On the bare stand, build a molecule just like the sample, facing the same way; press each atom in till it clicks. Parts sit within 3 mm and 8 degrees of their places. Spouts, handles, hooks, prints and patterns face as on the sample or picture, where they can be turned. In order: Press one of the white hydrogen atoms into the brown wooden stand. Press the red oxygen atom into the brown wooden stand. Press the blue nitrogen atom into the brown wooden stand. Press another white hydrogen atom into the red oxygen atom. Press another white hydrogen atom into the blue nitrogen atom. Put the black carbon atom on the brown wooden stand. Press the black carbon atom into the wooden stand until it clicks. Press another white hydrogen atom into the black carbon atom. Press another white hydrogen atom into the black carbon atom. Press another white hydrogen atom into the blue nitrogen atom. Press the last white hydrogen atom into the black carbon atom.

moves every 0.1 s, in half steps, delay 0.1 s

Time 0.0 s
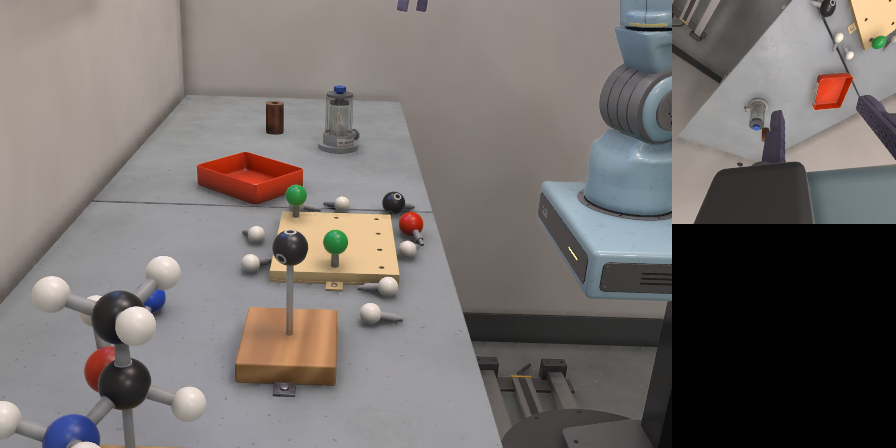C522 R542538601488599497451491413072e611466555

hold
B500503500
B500509500
B500519500
B500529500
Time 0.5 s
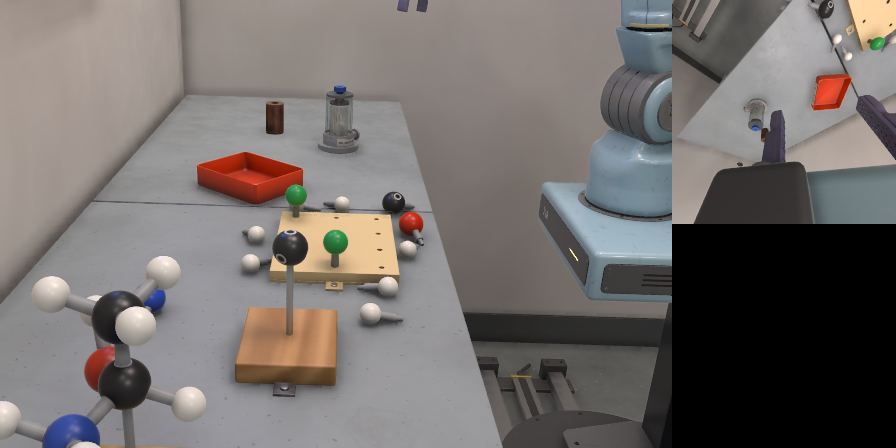C522 R542538597488599496451491413072e611466552

B500538500
B500546500
B500552500
B500558499
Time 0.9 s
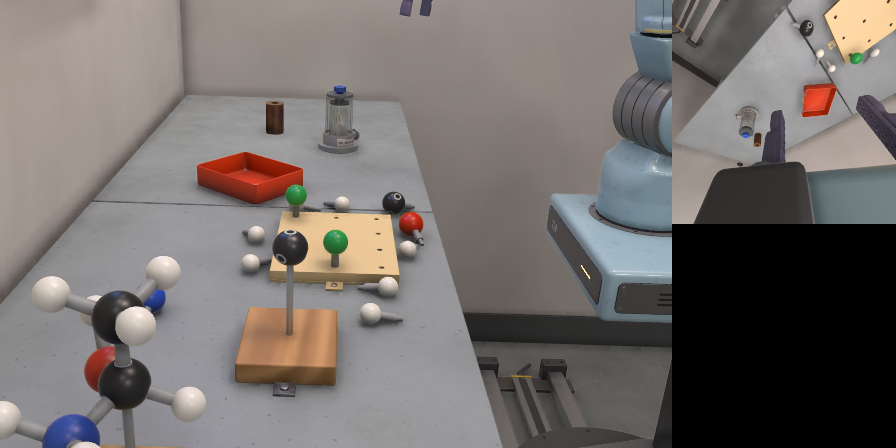C522 R541538578488599496451491413072e610466533

B500562499
B500565500
B500567500
B500567500
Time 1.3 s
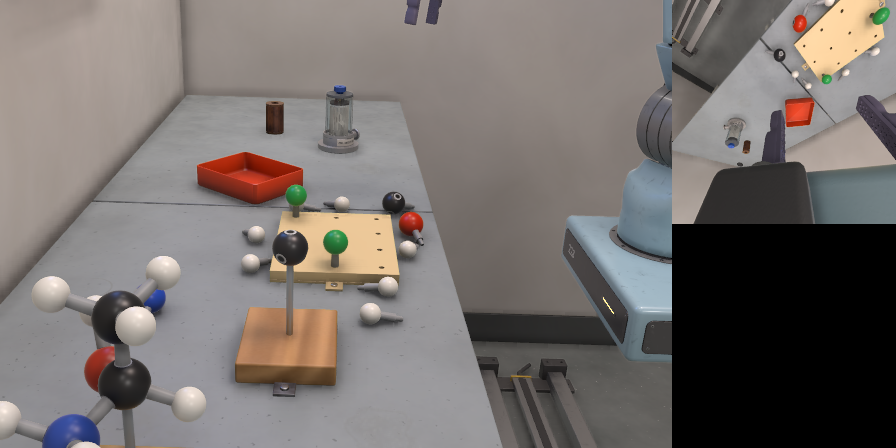C522 R541538550488599497451491413072e610466505

B500566500
B500565500
B500561499
B500556499
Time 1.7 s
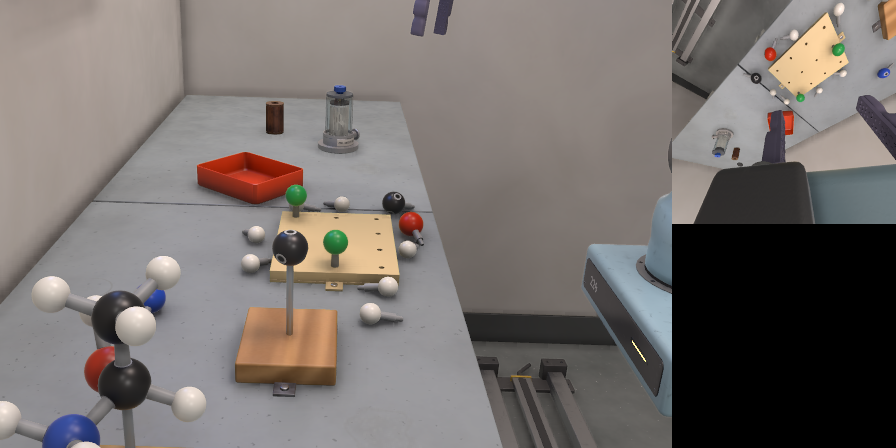C522 R540538526488599497451491413072e609466484

B500548500
B500542500
B500533500
B500525500
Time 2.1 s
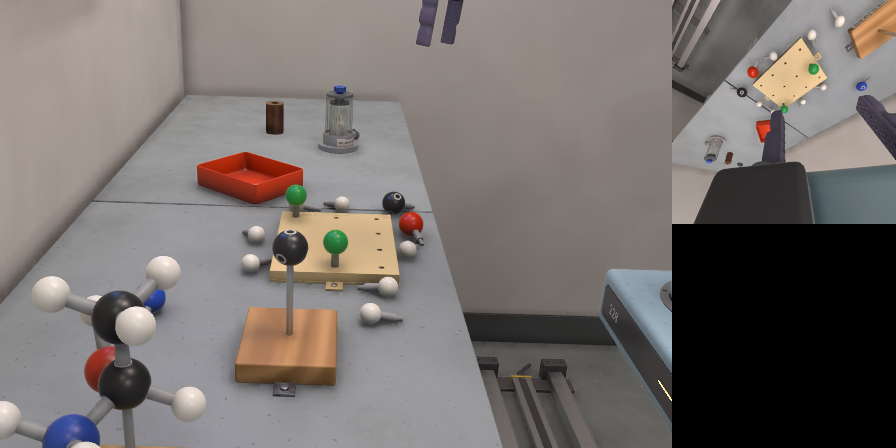C522 R540538504488599497451491413072e609466458

B500515500
hold
hold
hold
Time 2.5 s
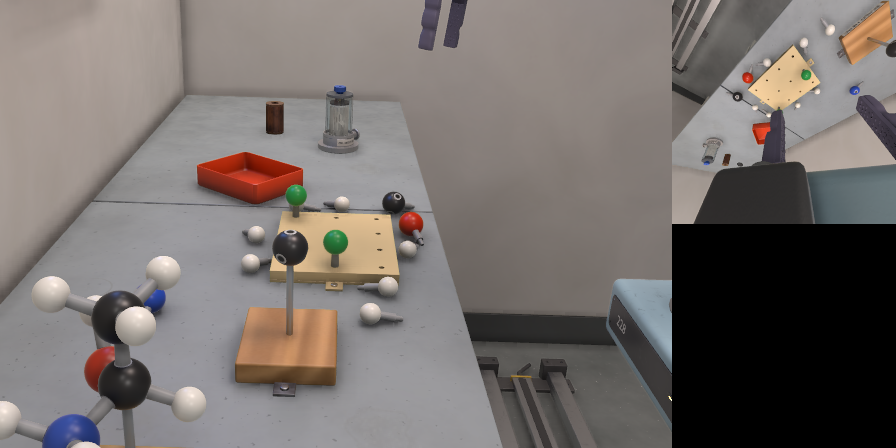C522 R540538500488599497451491413072e609466455

hold
hold
hold
R496514493499496502464
R490528485501490504500
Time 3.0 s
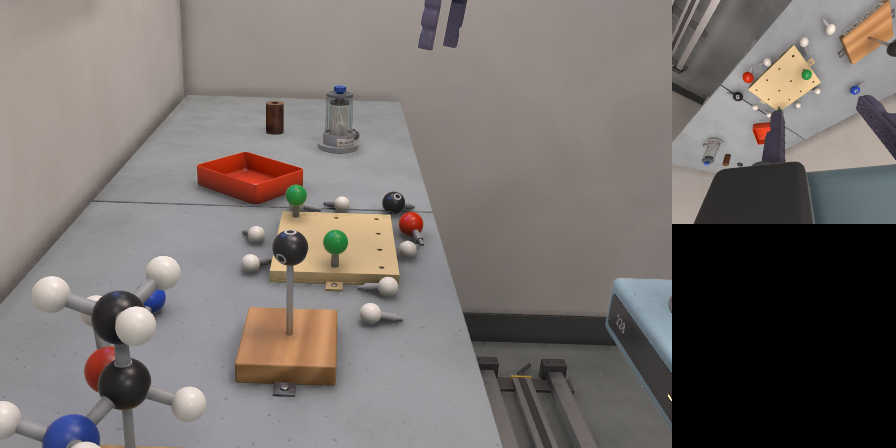C522 R540538500487599497451491413072e609466455

R484544477503480505500
R480554469504474507500
R477566464503470511500
R475570464503468511500
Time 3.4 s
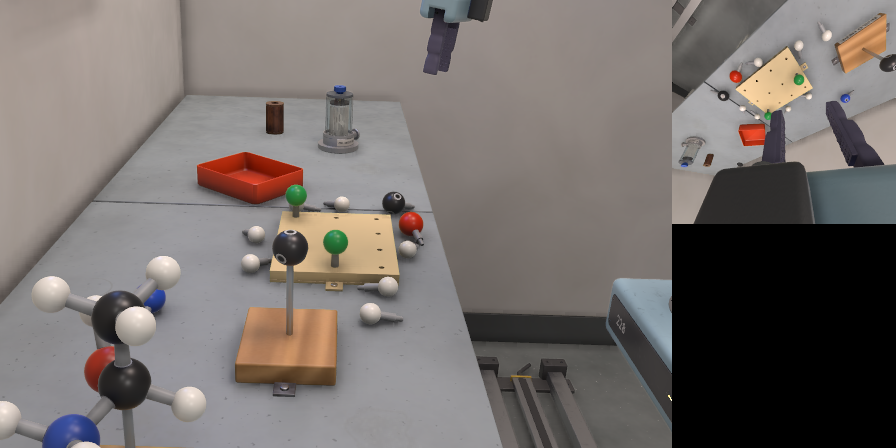C522 R536549494483599496466491407036e605467453

R476572466503466511500
R476576466503466511500
R480578469502466513500
R480578469501466513500
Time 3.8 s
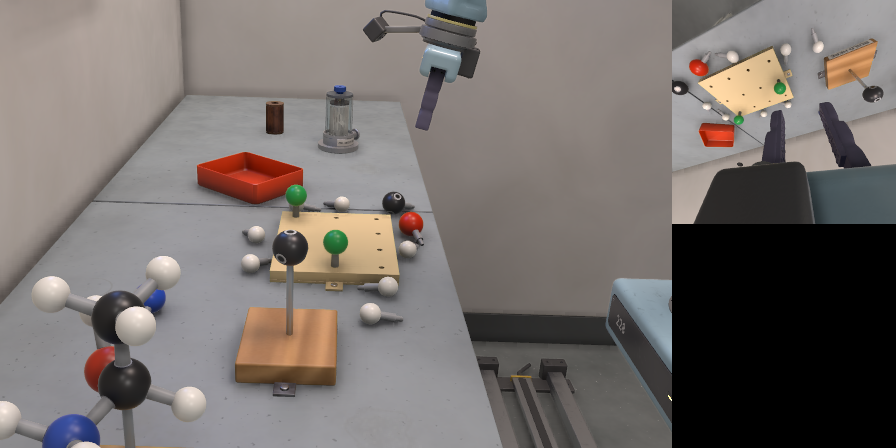C522 R531565487476597494491491401036e596469452

R479576471501466511500
R480576469503466511500
R478576467502468513500
R477572464502468513500
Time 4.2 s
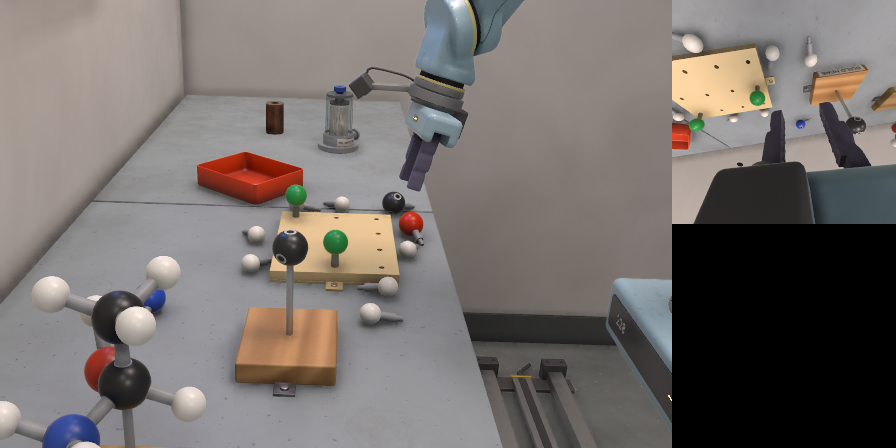C522 R526582481470595489516494402036e585474455

R476574462503466511500
R474570461503466511500
R476564462501468511500
R478556467501472511500
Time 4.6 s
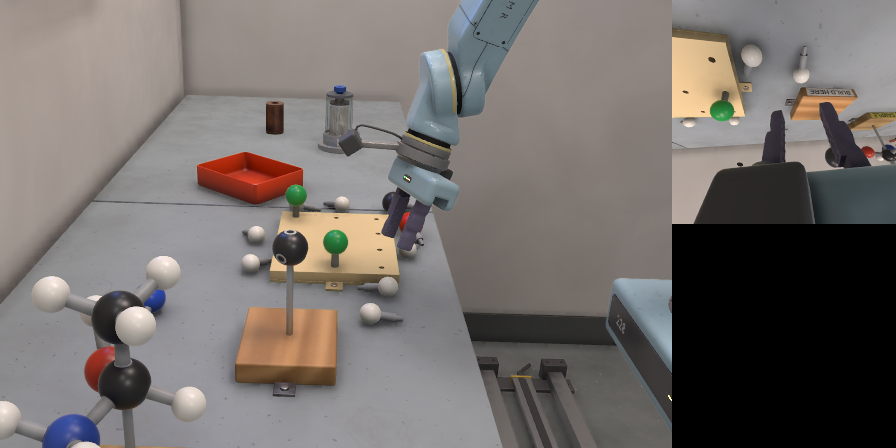C522 R521596474466593485538498407036e575479460

R482544476502480509500
R488530484501488504500
R494516492
R499504498499498502500
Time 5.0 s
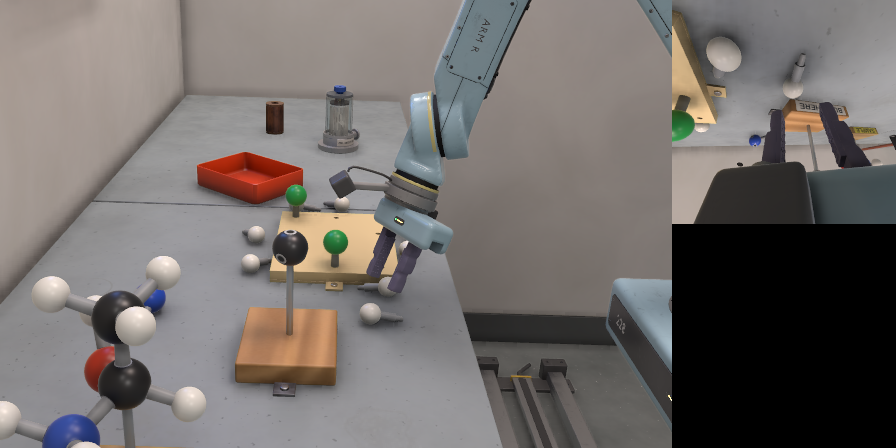C522 R517606468464591480552502415036e566486465

R500500500
hold
hold
R498512501
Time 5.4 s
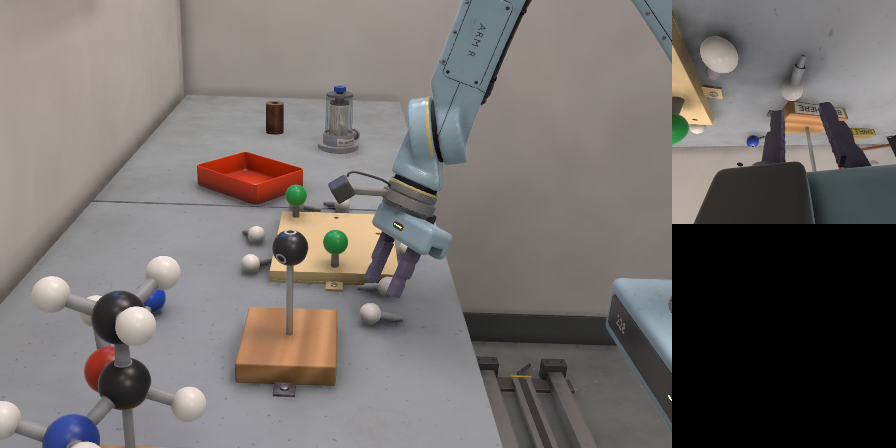C522 R517607468464591480552502415036e566486465

R493524502
R489534501
R488536499
R488534497
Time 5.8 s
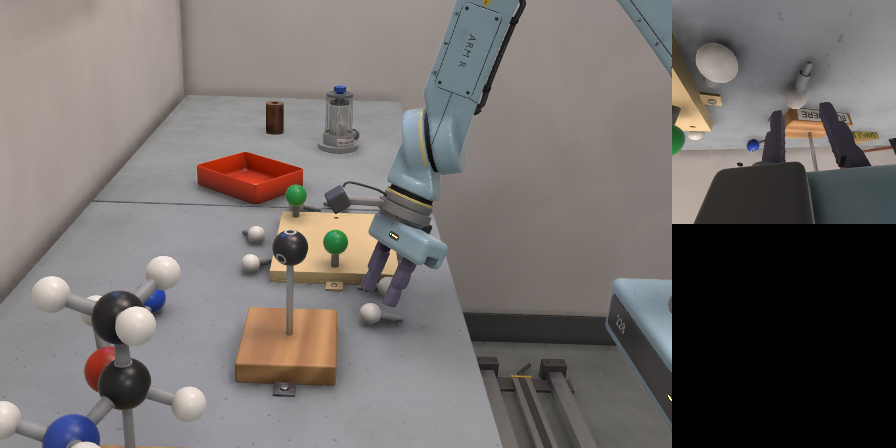C522 R516612468464591480552502415036e560491466

R490526497
R495516496
R499510496
R501504496
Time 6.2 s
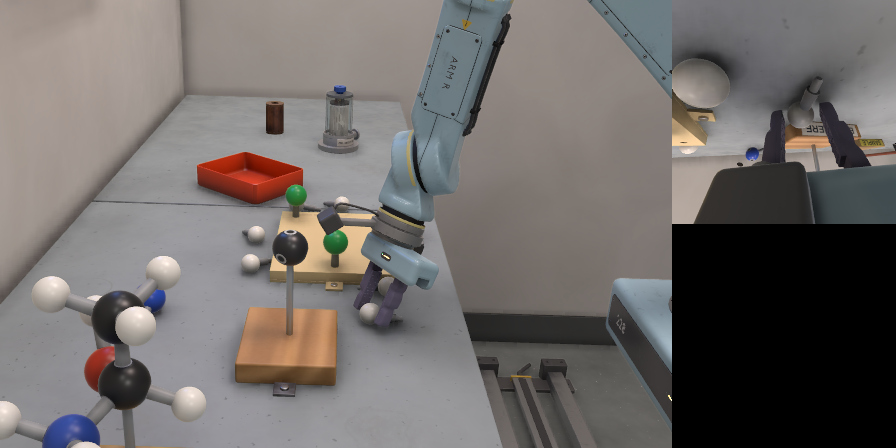C522 R514617467464591480552502415036e557494465

R501500496
hold
hold
R500500500500500500464
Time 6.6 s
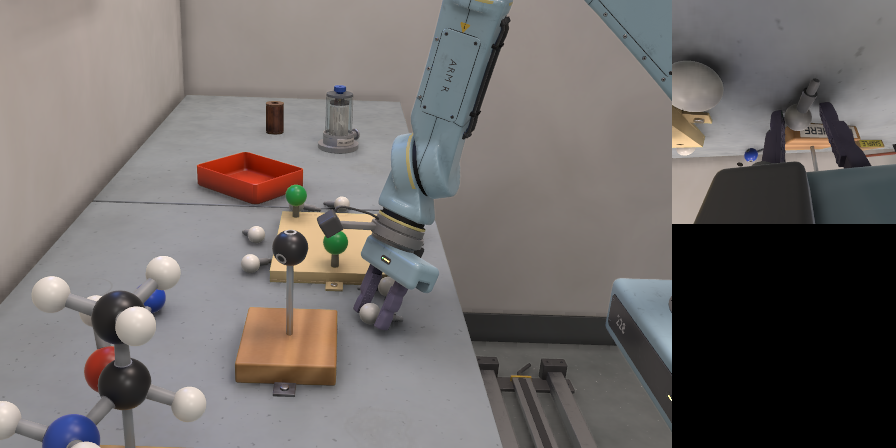C522 R514617467464591480552502415036e557494464

hold
hold
hold
hold
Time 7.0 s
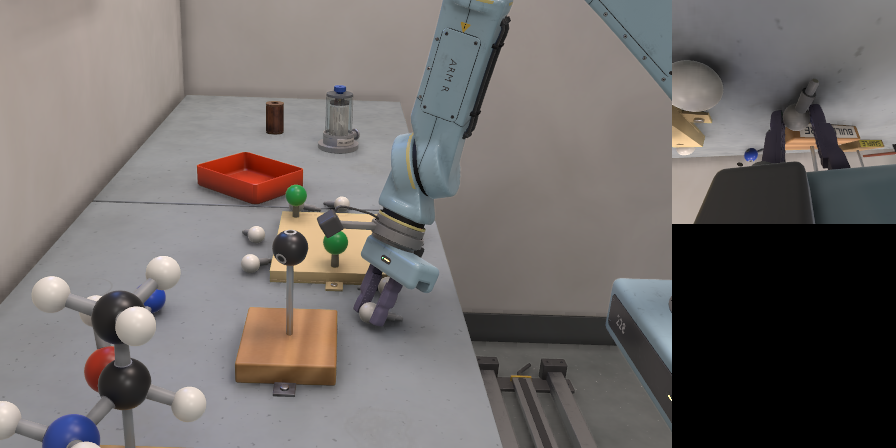C522 R514617467464591480552502415025e557494464

hold
hold
hold
R500494500502494501500
R500488500503488503500
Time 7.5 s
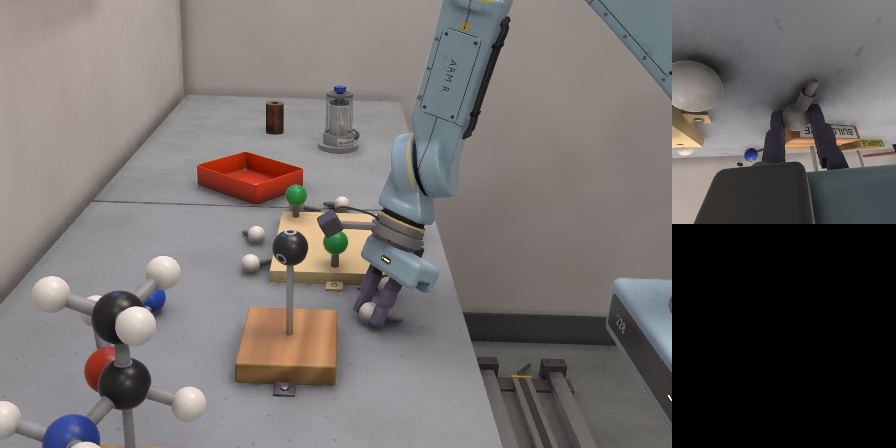C522 R514617467464591480553502415024e557494465

R501484498504480507500
R500484494508472509500
R496484491510468509500
R495486488509466511500
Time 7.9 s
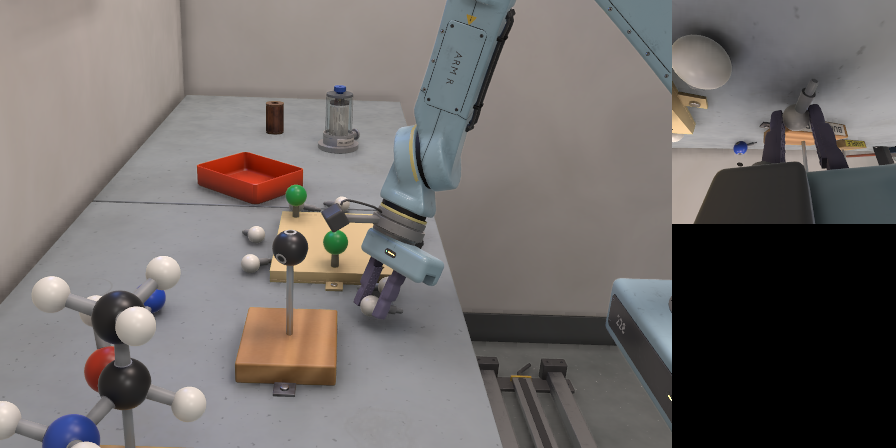C522 R514614466463590478566509425024e559492464

R495488488509464511500
R495490488509464511500
R495490488508466509500
R495490488508466509500
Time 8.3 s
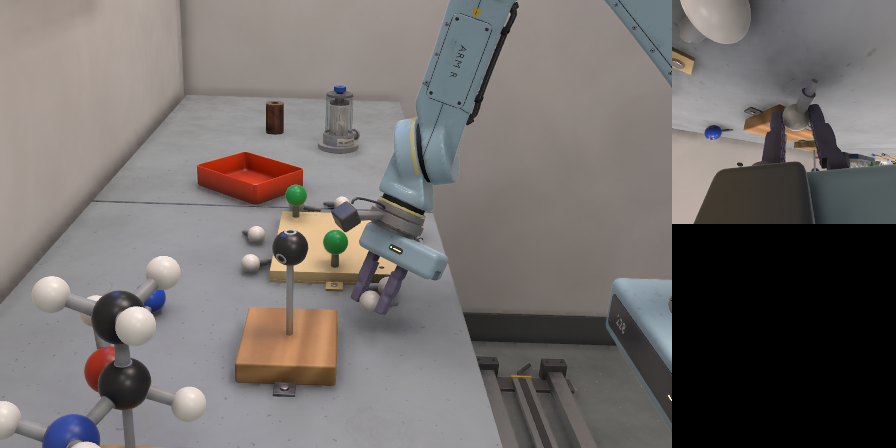C522 R513611463462589475582520446024e561491464

R495490488509464511500
R495490490509464511500
R496490491509466511500
R496490491509466511500
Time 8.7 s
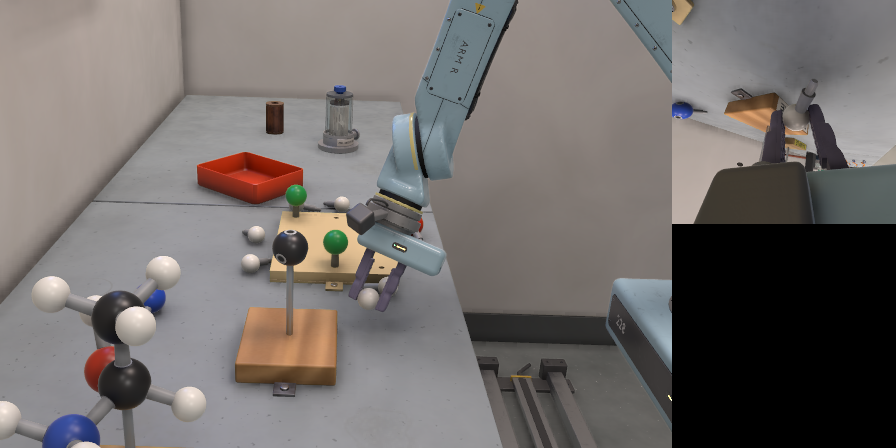C522 R512609461463588471591529471024e562490464

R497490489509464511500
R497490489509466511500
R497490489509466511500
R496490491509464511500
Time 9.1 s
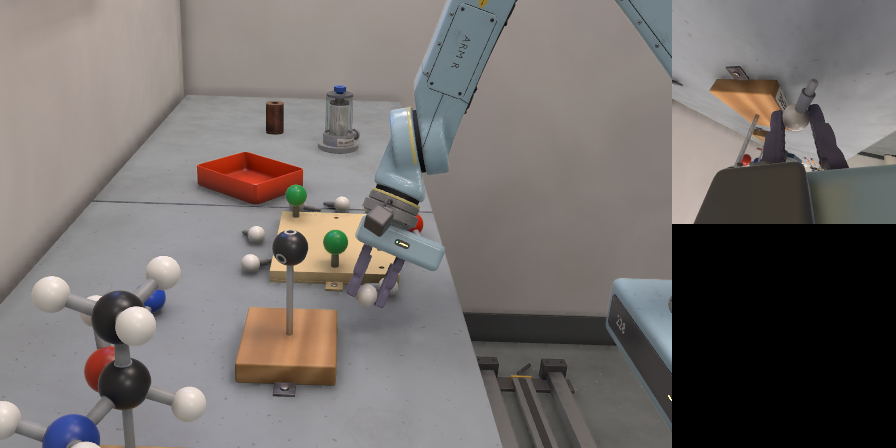C522 R511607459464587468593538498024e563489464

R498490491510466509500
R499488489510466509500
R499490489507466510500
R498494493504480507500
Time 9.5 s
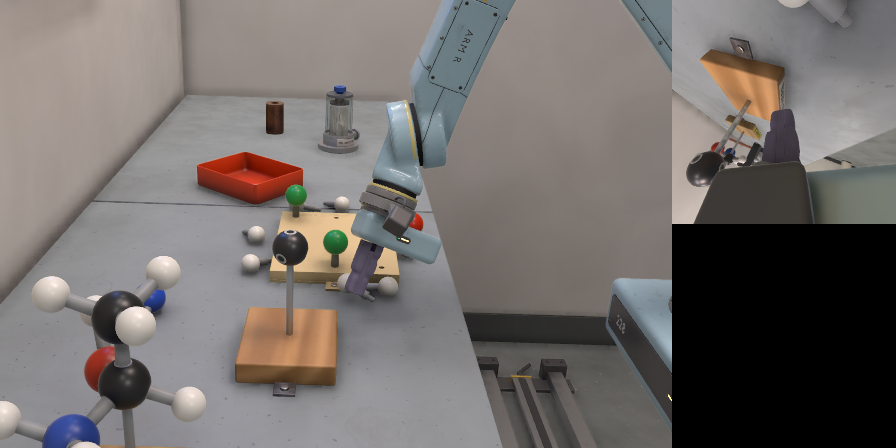C522 R510604456466587465587544525000e564488465

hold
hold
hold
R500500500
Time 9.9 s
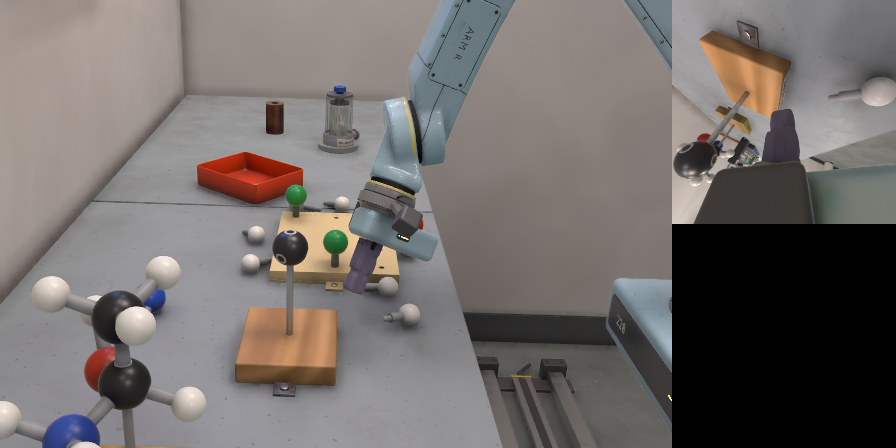C522 R510604456466587464584545530000e564488465

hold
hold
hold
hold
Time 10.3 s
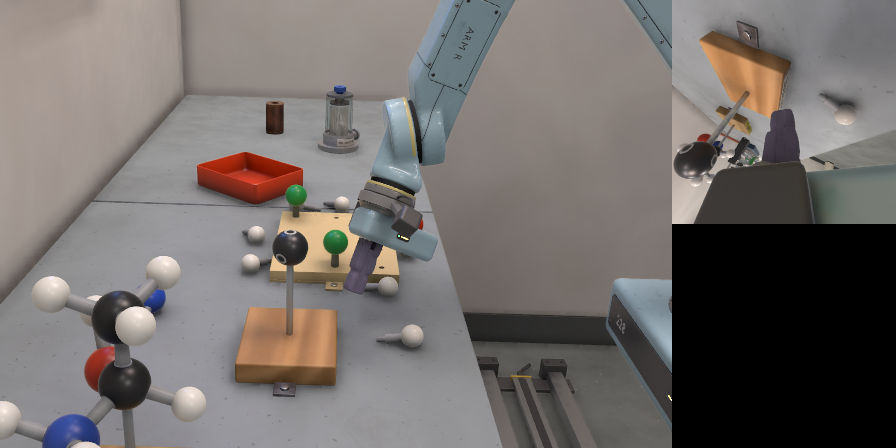C522 R510604456466587464584545530000e564488465

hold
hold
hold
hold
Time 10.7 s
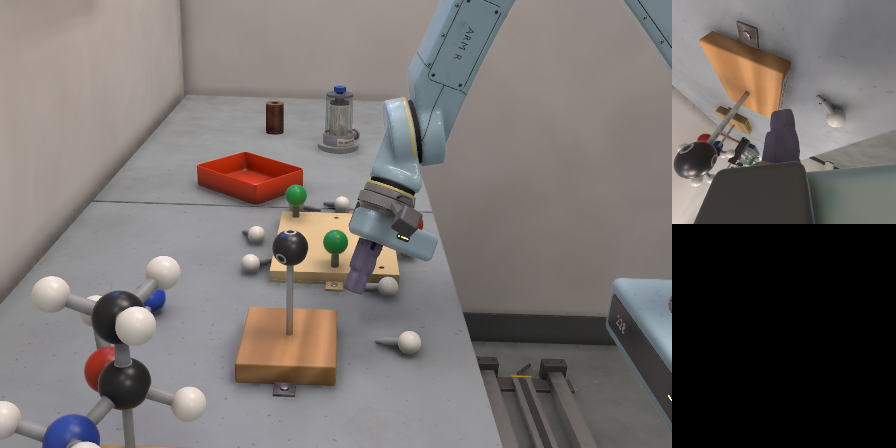C522 R510604456466587464584545530000e564488465

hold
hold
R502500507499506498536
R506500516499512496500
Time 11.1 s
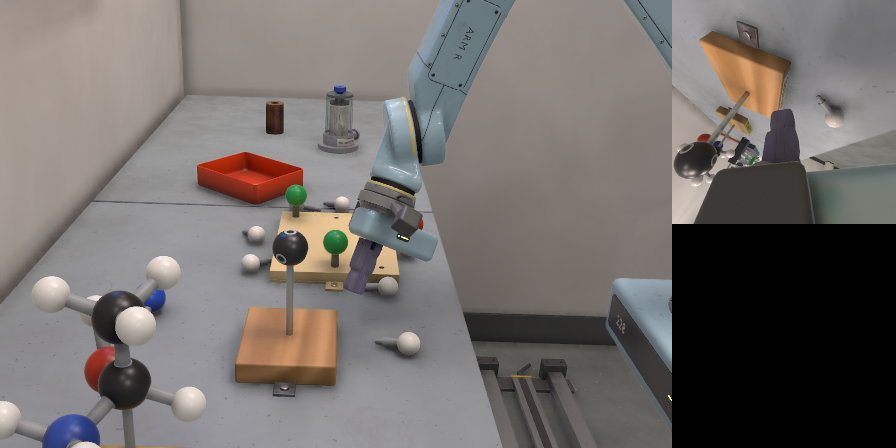C522 R510604456466587464584545529000e564488465

R507498521498522493500
R507498519496530493500
R506500516495534490500
R505500518495536488500
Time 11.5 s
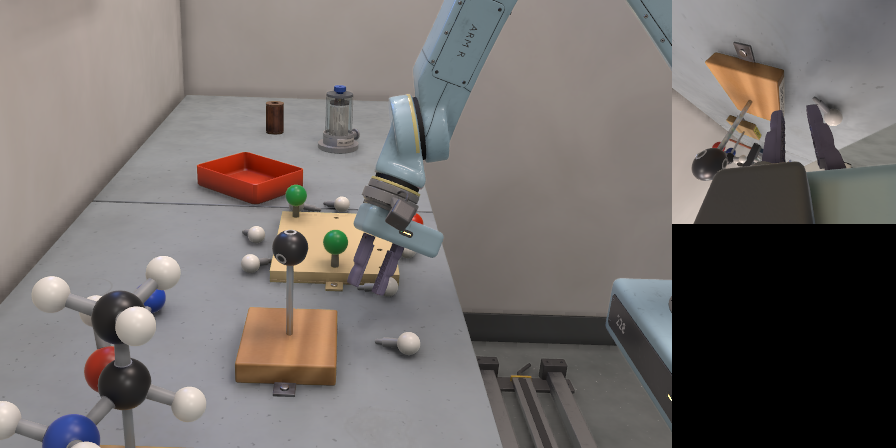C522 R512604460465588468590541512036e565487464

R506500516495536488500
R506500514495536490500
R504502514493536490500
R504500514493536488500
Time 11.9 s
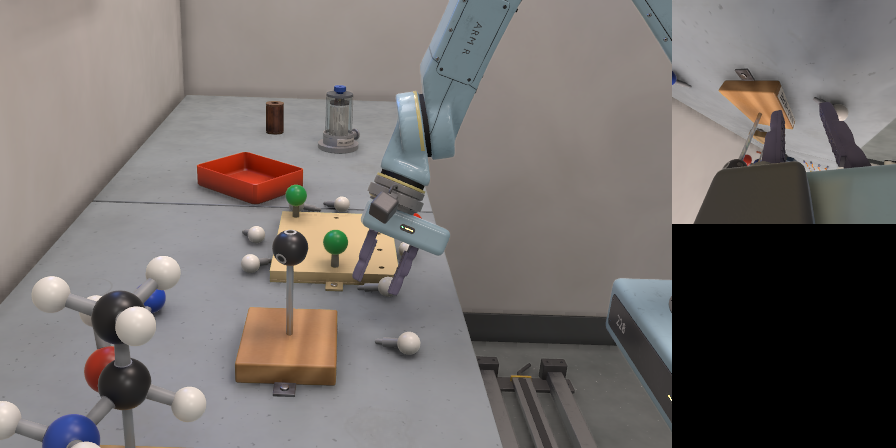C522 R513604463464589474593533485036e566486462

R504500514495536488500
R506500514495538488500
R506502516495538488500
R506500514495536488500
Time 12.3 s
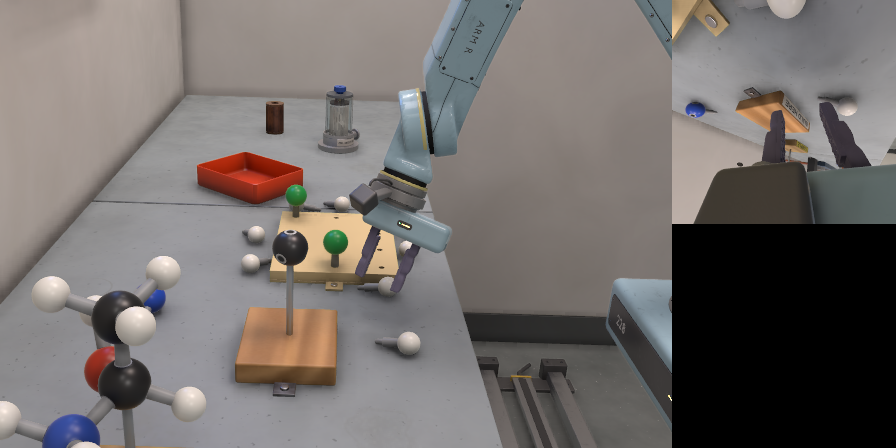C522 R514604467465592479588524458036e566486459

R506500514495536488500
R506500514495536488500
R506502514495536490500
R506502514495538490500
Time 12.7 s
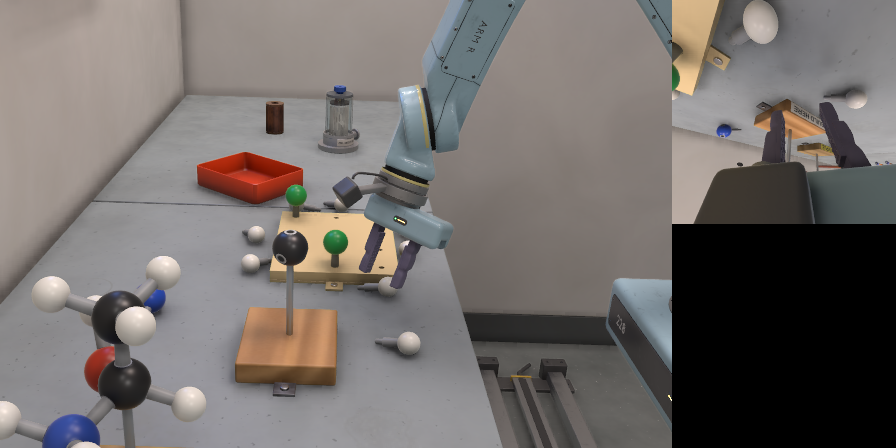C522 R516604470468594485575515435036e566486456

R509502513495538488500
R509502513495538488500
R509502513495536488500
R509502513495536488500
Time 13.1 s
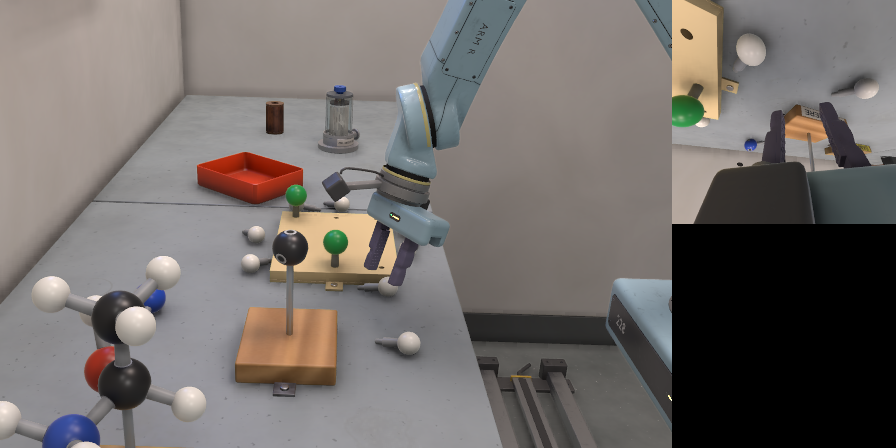C522 R518604473472595489554506416036e565486451

R509502513495536488500
R509502513495538488500
R509502513495538488500
R507502512495536488500
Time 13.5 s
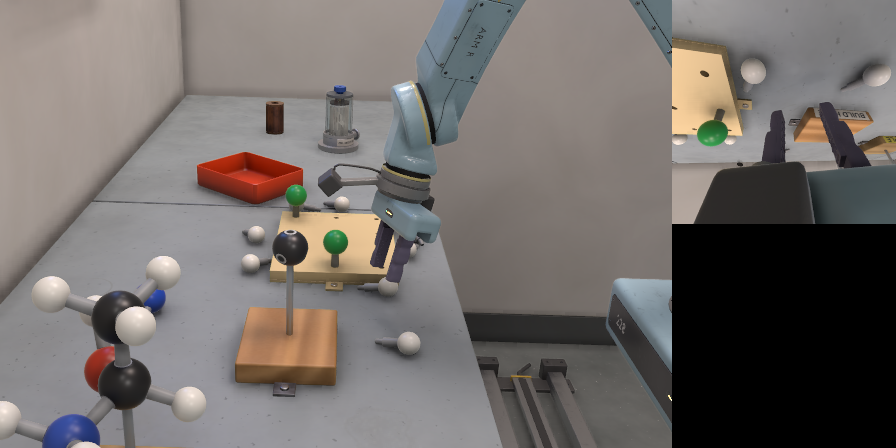C522 R519605475478597492530499404036e563488446

R506502514495536490500
R508502515495536490500
R509502513495536488500
R507502510495538488500
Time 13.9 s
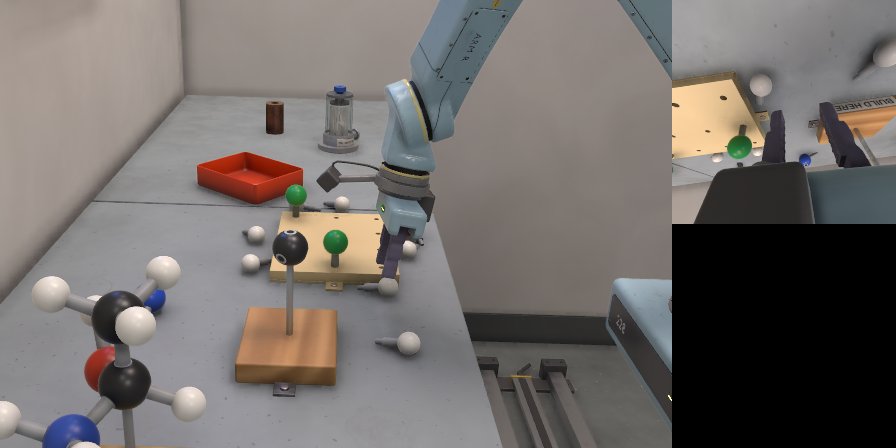C522 R521605478484598493502493400036e560491442

R507502512495538488500
R507500512493536488500
R507500512493536488500
R509502513495536488500
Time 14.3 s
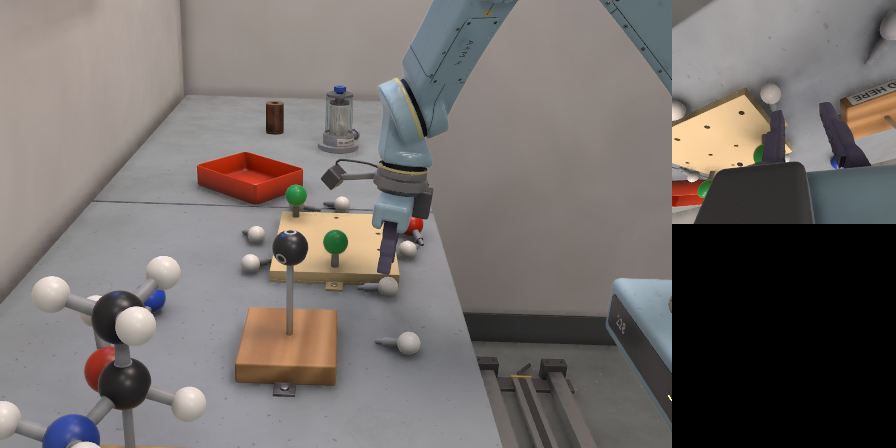C522 R523605481490599491474489404036e557495439

R507500512496536491500
R507500512495536490500
R507500512495536488500
R508502515495538488500
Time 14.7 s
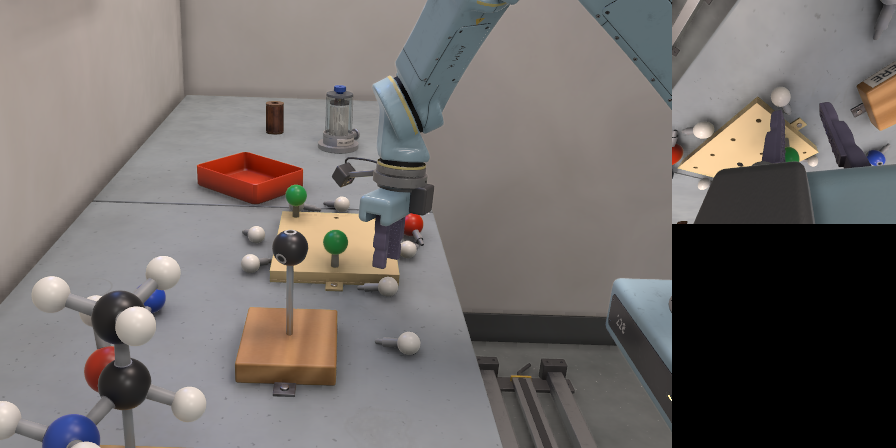C522 R524605483496599489448488416036e554498437

R507502512495536488500
R506500514495536488500
R507502512495534490500
R507504512495530490500
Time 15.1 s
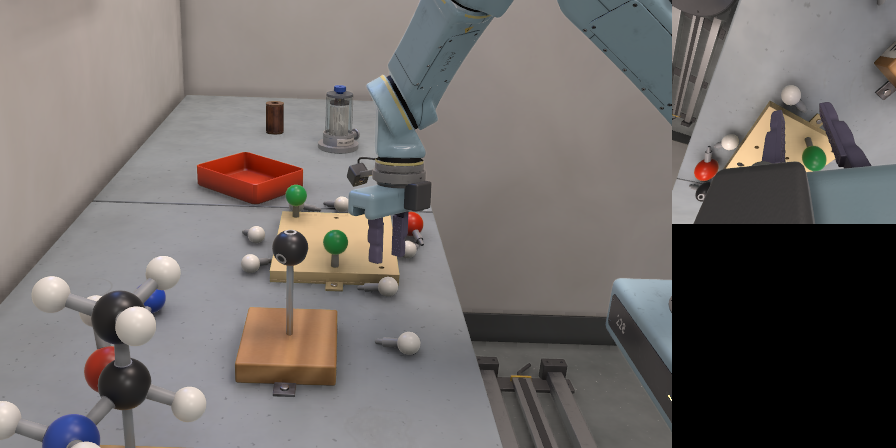C522 R526605486501599486426491433036e551502438

R506506508496524493500
R501508502497516495500
R502504501499508498500
hold
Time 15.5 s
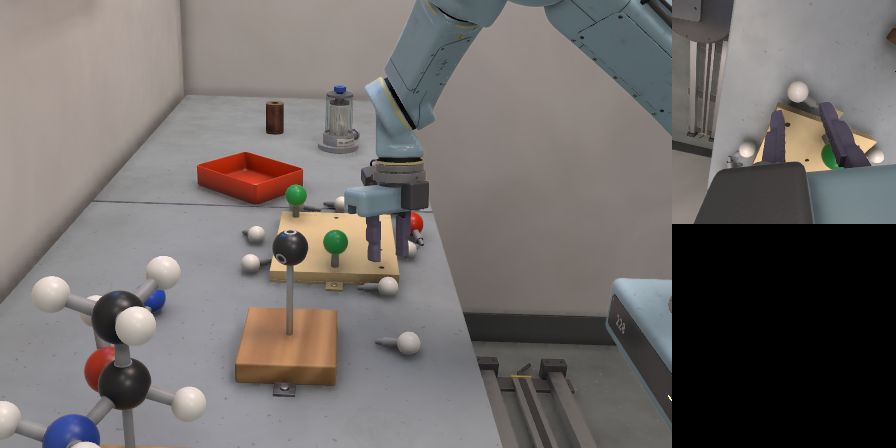C522 R527607488503598482416493446036e548505438

hold
R499512496
R500524492
R501534490
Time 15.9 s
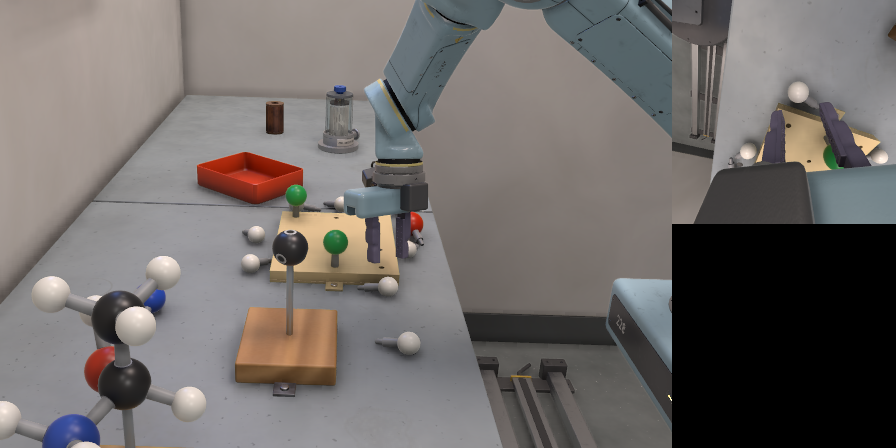C522 R527608487503598482416493446036e547506438

R500536492
R500534494
R500526494
R499518496
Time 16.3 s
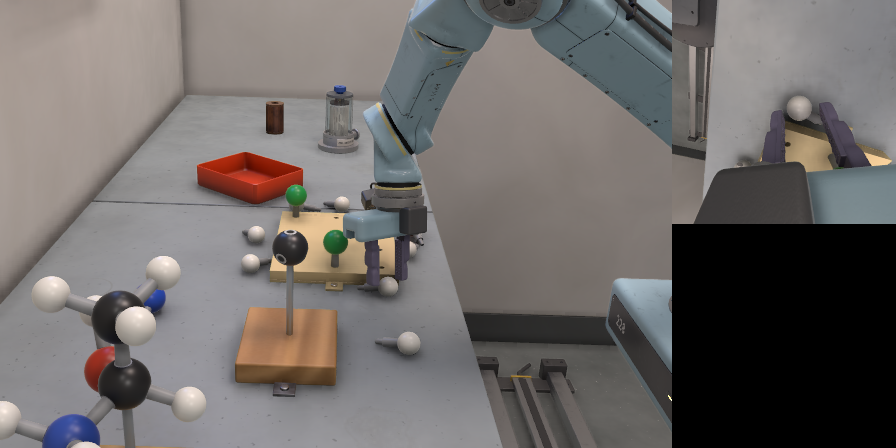C522 R527616485503598482416493446036e544511438

R499510498
R497504497
hold
hold
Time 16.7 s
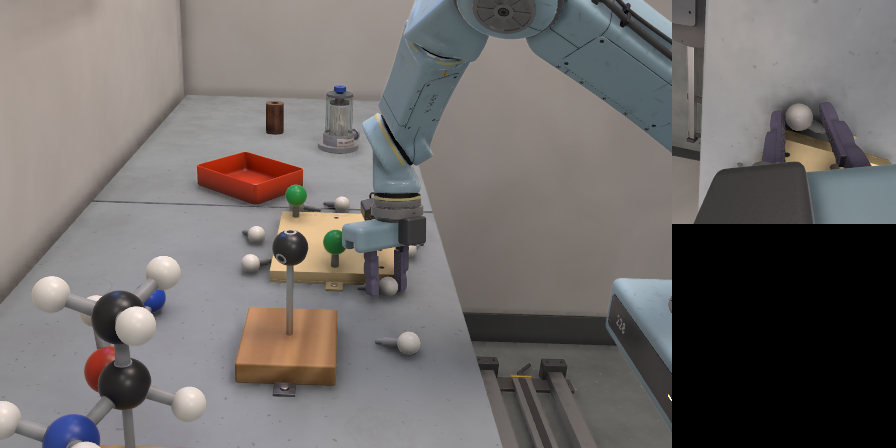C522 R526618485503598482416493446036e544512437

R500500500500500500464
hold
hold
hold
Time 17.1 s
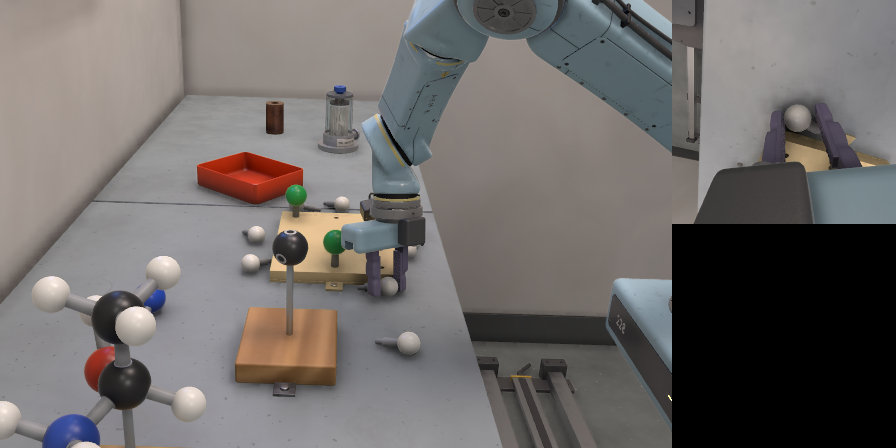C522 R526618485503598482416493446025e544512437

hold
hold
hold
hold
R499486498503498505500
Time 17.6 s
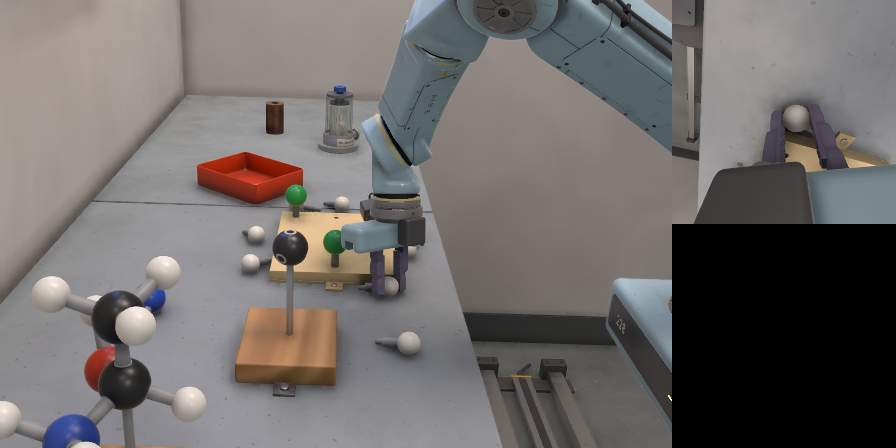C522 R526618485503598482416493446024e544512437

R496472491508496509500
R492466471515492515500
R485470452517490520500
R480472440521488523500
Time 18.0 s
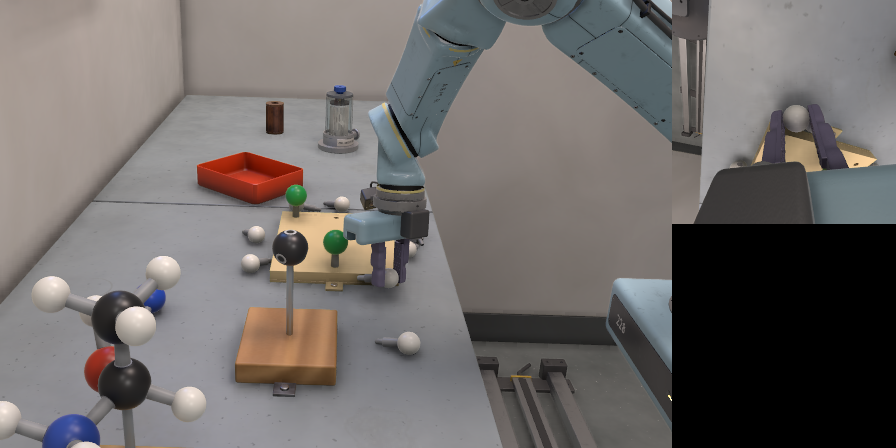C522 R525612480496599490419490442024e551505428

R478472433522486525500
R477472429524486526500
R476470426524486526500
R473464428522486525500
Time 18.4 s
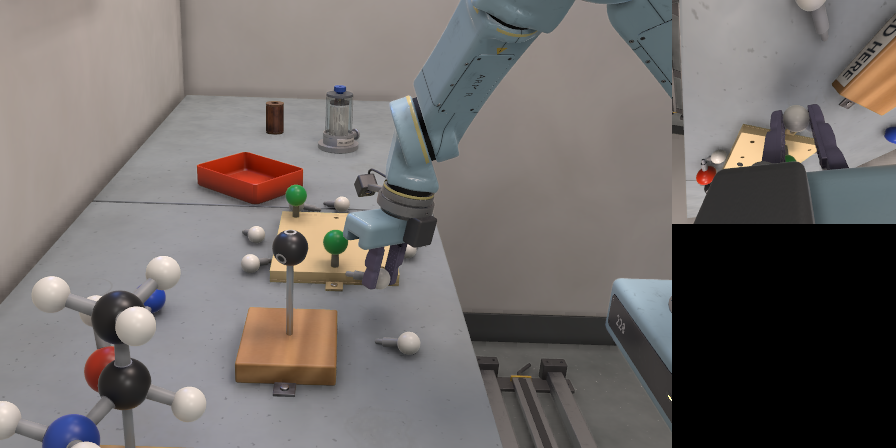C522 R520606466478597505427487433024e564499411

R472458430522488525500
R475458435520488525500
R476462445517490520500
R476470462513492514500
